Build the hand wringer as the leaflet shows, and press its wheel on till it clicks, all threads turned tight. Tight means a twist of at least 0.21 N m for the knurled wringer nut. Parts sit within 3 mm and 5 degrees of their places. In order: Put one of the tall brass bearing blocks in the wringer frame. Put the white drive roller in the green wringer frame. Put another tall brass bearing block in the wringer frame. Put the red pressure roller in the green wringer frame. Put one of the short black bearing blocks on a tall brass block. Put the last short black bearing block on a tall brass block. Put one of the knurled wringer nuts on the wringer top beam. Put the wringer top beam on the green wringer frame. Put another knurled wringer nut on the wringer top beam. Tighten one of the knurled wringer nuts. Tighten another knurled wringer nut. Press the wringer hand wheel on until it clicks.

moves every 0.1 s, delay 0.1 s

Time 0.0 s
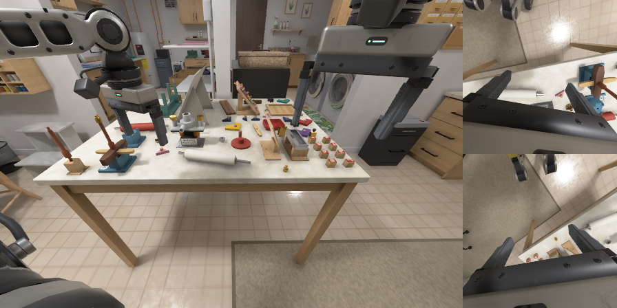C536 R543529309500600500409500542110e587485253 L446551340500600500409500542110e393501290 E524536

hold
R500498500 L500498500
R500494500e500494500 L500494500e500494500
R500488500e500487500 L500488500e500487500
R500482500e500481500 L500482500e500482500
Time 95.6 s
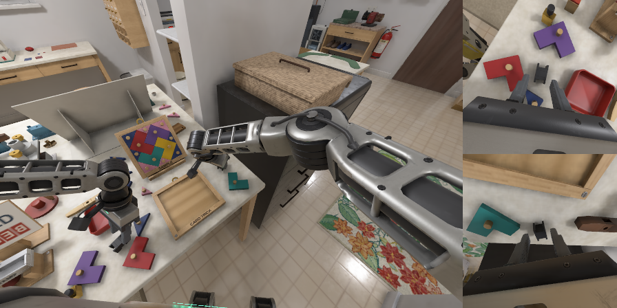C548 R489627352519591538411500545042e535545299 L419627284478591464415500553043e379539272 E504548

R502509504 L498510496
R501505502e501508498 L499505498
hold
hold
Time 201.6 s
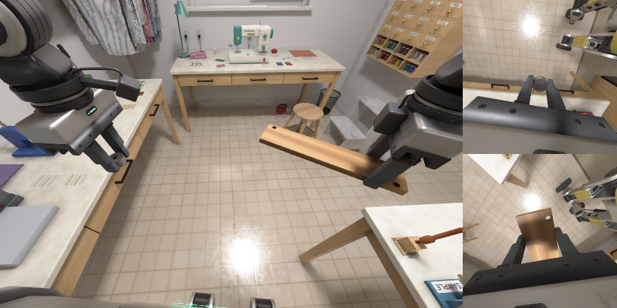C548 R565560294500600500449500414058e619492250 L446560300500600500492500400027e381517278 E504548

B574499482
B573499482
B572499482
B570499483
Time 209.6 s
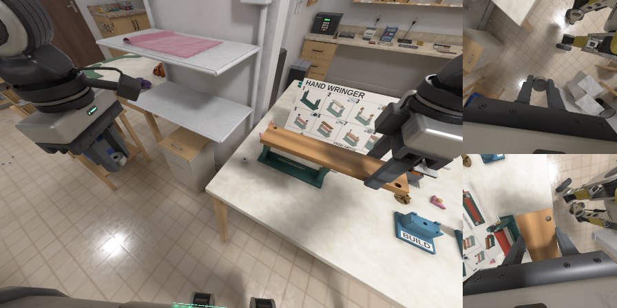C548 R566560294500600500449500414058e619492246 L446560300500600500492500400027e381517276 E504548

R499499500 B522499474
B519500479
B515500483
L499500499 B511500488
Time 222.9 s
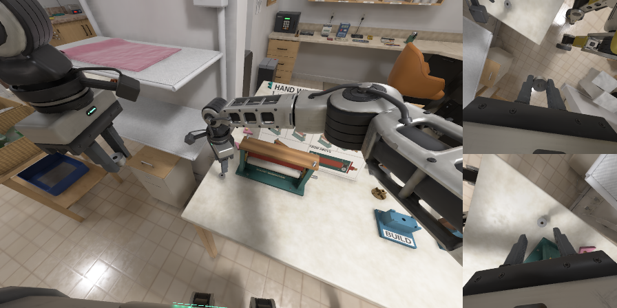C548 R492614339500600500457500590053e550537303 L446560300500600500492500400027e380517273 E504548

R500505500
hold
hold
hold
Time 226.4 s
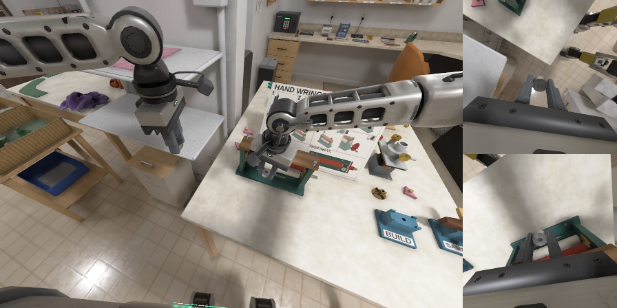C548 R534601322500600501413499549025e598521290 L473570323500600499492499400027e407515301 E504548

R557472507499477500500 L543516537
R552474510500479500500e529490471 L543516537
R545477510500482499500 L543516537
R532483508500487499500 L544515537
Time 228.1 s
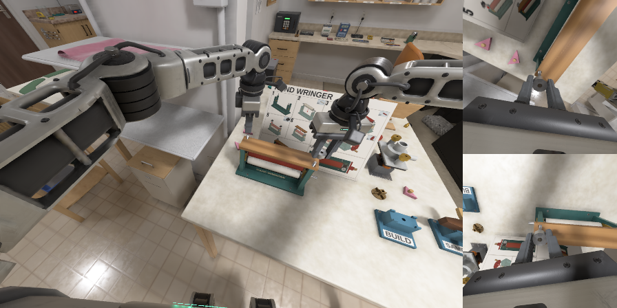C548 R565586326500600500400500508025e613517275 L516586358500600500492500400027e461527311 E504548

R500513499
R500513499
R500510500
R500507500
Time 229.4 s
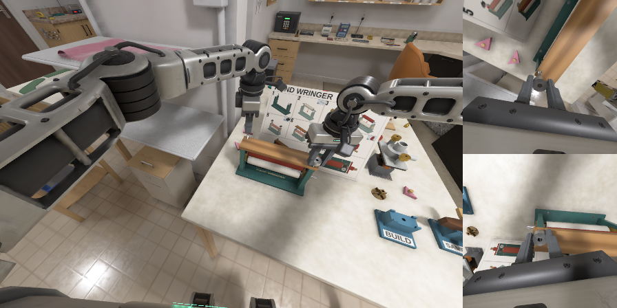C548 R565594326500600500400500508025e613520276 L516586358500600500492500400027e461527311 E504548

R500505499
R500500500
R500500499
hold
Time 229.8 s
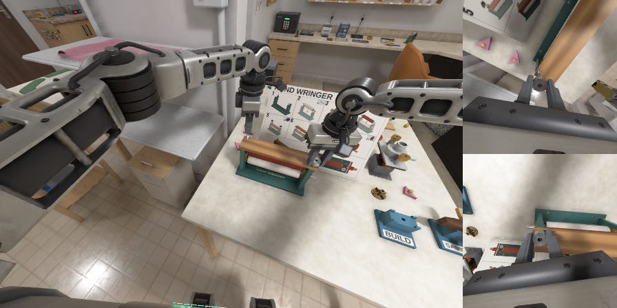C548 R565594326500600500400500508025e613520276 L516586358500600500492500400027e461527311 E504548

hold
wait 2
L501505500
L502510501
L501513501
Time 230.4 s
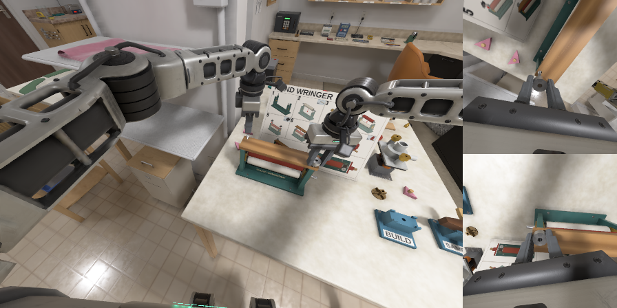C548 R565594326500600500400500508025e613520276 L516587358501600500492500400027e462528311 E504548

L500512500
L500510499
L500507500
L500505500
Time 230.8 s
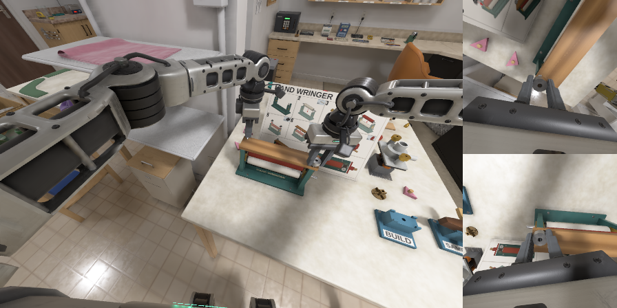C548 R565594326500600500400500508025e613520276 L516592358501600500492500400027e462530311 E504548

L500504500
hold
hold
hold
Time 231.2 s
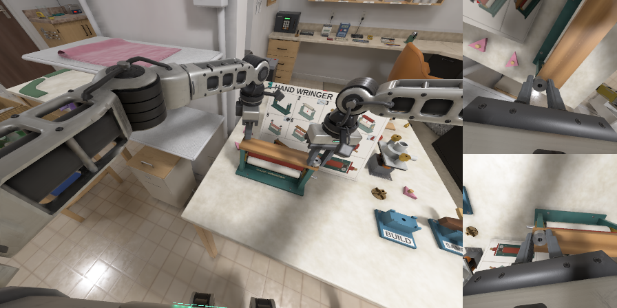C548 R565594326500600500400500508025e613520276 L516593358501600500492500400027e462531310 E504548

L500501500
L500503500
L500505500
L500505500
R500500500500500500500 L500500500
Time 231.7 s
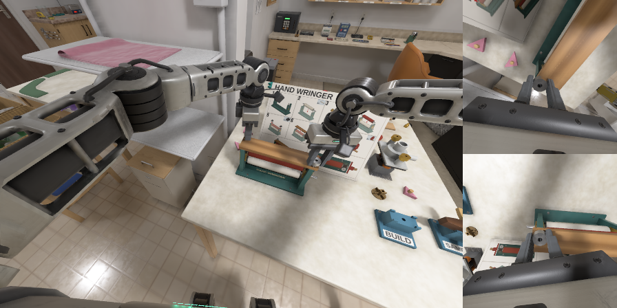C548 R565594326500600500400500508025e613520276 L516594358500600500492500400027e462532310 E504548

hold
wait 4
R500500500500524500504 L500500500500525500500
R500500500500548500500 L500500500500550500500
R500500500500556500500 L500500500500559500500
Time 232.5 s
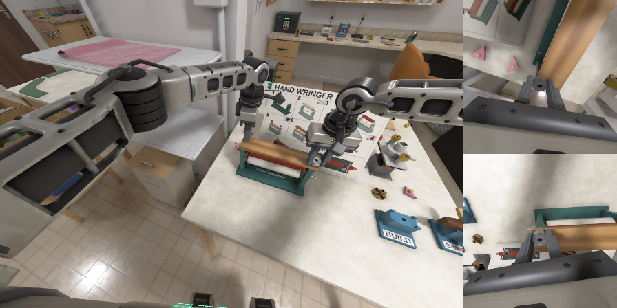C548 R565594326500600500409500541025e613520276 L516594358500600500457500410027e462532310 E504548

R500500500500557500500e499497500 L500500500500559500500e501499499
R500500500500557500500 L500500500500559500500
R501500500500557500500 L500500500500559500500
R501500499500558500500 L500500500500559500500
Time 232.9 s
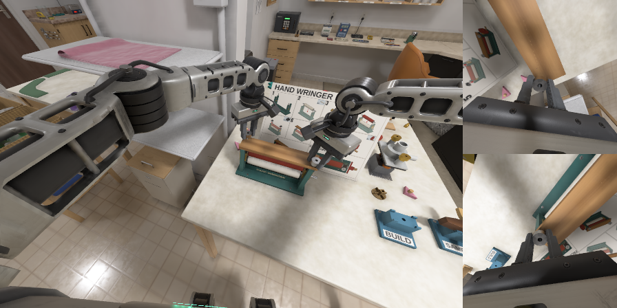C548 R565594326500600500471500596025e613520276 L516594358500600500403500475027e462533310 E504548

R501500499500558500500e499496500 L500500500500560500500e501498500
R501500499500557500500 L500500500500560500500
R501500499500557500500 L500500500500559500500
R501500499500558500500 L500500500500559500500
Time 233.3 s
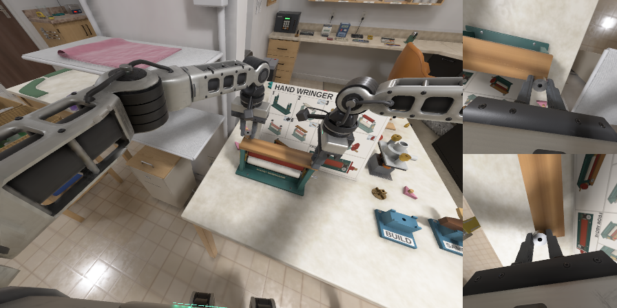C548 R565594326500600500553500585025e613519276 L516594358500600500420500560027e463532310 E504548

R500500499500558500500 L500500500500560500500
R500500499500557500500e499496501 L500500500500560500500e501498501
R500500499499557500500 L501500500500559500500
R500500499499558500500 L501500500500559500500
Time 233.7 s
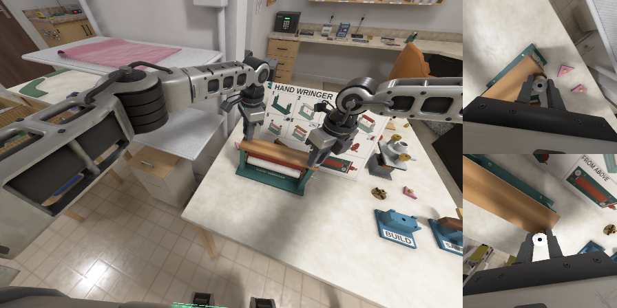C548 R565594327500600500599500516025e612518276 L516595358500600500495500600027e462533310 E504548

R500500499500558500500 L501500500500559500500
R500500499500557500500e499496500 L501500500500560500500e500498500
R500500499499557500500 L501500500500560500500
R500500499500557500500 L501500500500560500500
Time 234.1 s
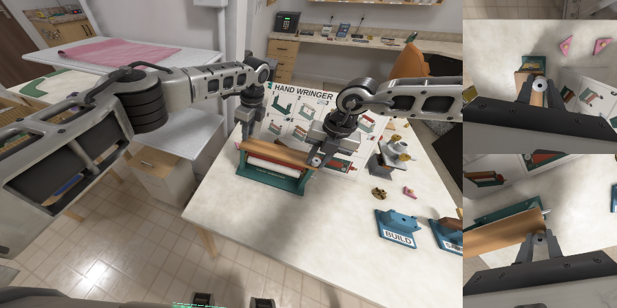C548 R565594327500600500576500435025e612517276 L516594358500600500574500567027e462532310 E504548

R500500499500557500500 L501500500500559500500
R499500499500557500500e499497501 L501500500500559500500
R499500499500558500500 L501500500500560500500
R499500499500558500500 L501500500500560500500e501499500
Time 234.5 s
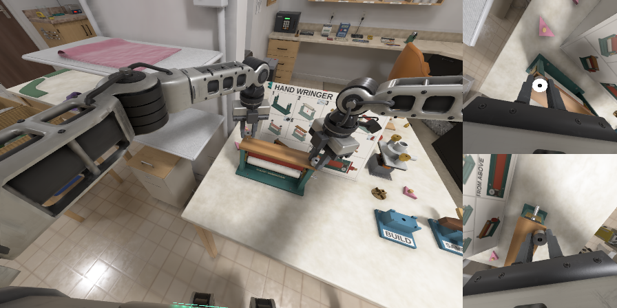C548 R565595326500600500501500400025e612517277 L516595358500600500599500485027e462534310 E504548

R499500499500553500500e499496500 L501500500500555500500
R499500499500533500500 L501500500500535500500
R499500499500512500500 L500500500500513500500
hold
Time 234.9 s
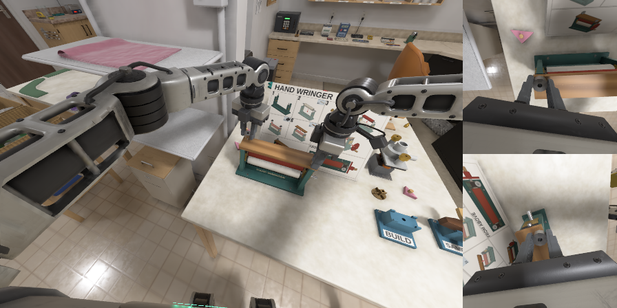C548 R565594326500600500452500412025e612516277 L516594358500600500577500437027e462533310 E504548

R499500500500500500500
hold
R500500500500496500515 L501500500500496500513
R500500499500475500500 L501500500500476500500
R500500500500453500500 L500500500500453500500
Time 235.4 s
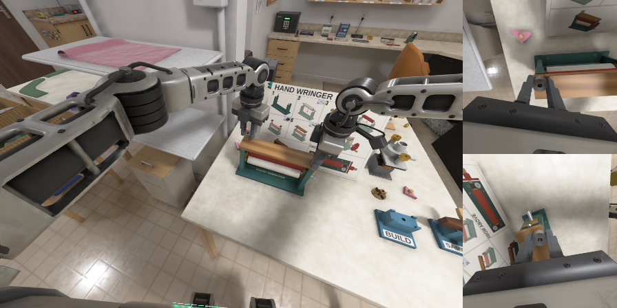C548 R565594326500600500457500409040e612516277 L516594358500600500581500442040e462533310 E504548

R500500500500442500500 L499500500500442500500e500498501
R500500500500441500500 L499500500500441500500
R500500500500441500500 L500500500500441500500
R500500500500441500500e500501500 L500501500500440500500
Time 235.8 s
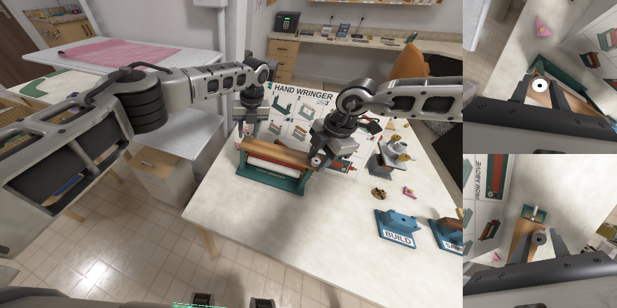C548 R565595326500600500539500408040e612518276 L516595358500600500598500521040e462533310 E504548

R500500500500440500500 L500500500500440500500
R500500500500440500500 L500499500500441500500e503497501
R500500500500441500500 L500500500500441500500
R500500501500441500500e499500501 L500500500500441500500
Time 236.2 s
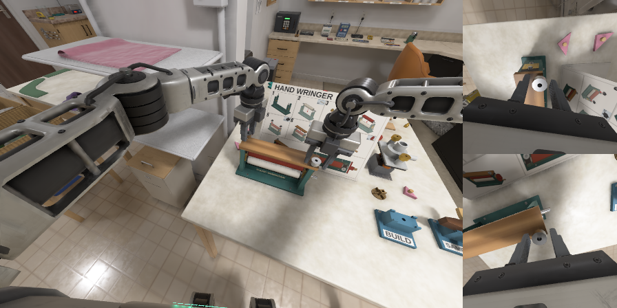C548 R565594326500600500596500473040e613519276 L516594359500600500545500589040e462533310 E504548

R500500500500440500500 L500500499500441500500
R500500500500440500500 L500500500500440500500
R500500500500441500500 L500500500500440500500e502498500
R500500500500441500500 L500500500499441500500
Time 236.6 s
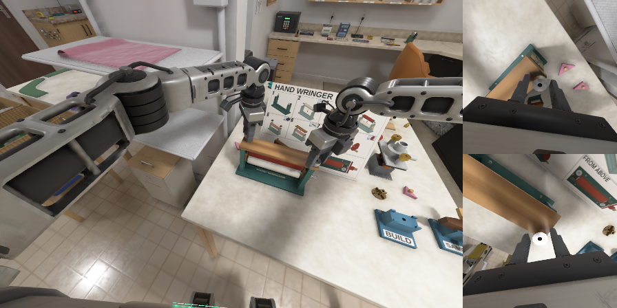C548 R565594326500600500582500557040e613519276 L516594358500600500459500591040e463533310 E504548

R500500500500441500500 L500500500500441500500
R500500500500441500500e500500500 L500501499500440500500
R500500500500440500500 L500500500500440500500
R500500500500440500500 L500500500500441500500e498497499
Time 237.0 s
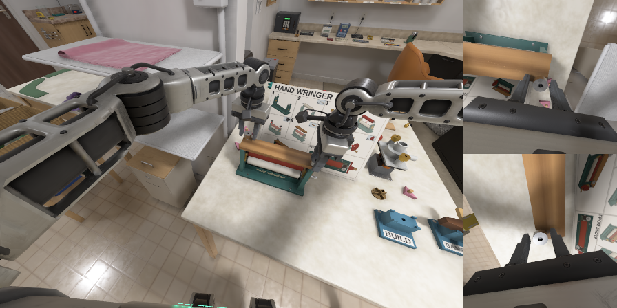C548 R565595326500600500508500600040e613520276 L516595358500600500403500526040e463533310 E504548

R500500500499441500500 L500500500500441500500
R500500500499441500500e500500500 L500499501500441500500
R500500500500440500500 L500500500500441500500
R500500500500440500500 L500500500500440500500
